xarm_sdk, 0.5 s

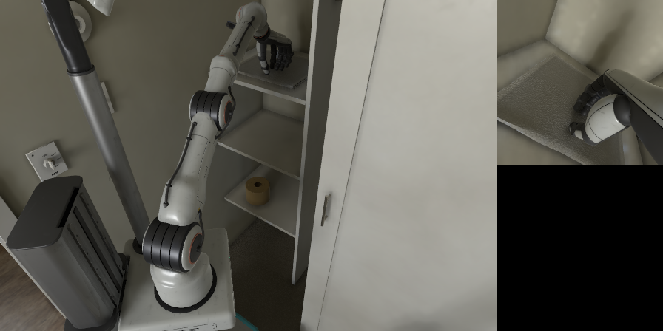R 435 771 1252, 4 12 -99, 70 70 11, 26, tips 21 42 177, 30 90 178, 6 90 177, -18 91 173, -39 94 155. Camera 206 -502 1798, 7 77 -64, 99 -13 -4
arm.set_servo_cartesian([435.4, 770.5, 1252.1, 173.4, -3.2, 135.4])
arm.set_gripper_position(164)
arm.move_thumb(21.1, 42.1, 176.7)
arm.move_index(29.8, 89.5, 177.9)
arm.move_middle(6.0, 89.8, 177.5)
arm.move_ring(-17.5, 90.9, 172.6)
arm.move_little(-39.3, 93.7, 155.3)

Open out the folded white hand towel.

arm.set_servo_cartesian([436.0, 771.6, 1248.6, 173.3, -3.3, 135.4])
arm.set_gripper_position(112)
arm.move_thumb(21.0, 48.3, 176.8)
arm.move_index(29.8, 85.5, 177.9)
arm.move_middle(6.0, 85.8, 177.5)
arm.move_ring(-17.5, 85.9, 172.6)
arm.move_little(-39.3, 87.7, 155.3)
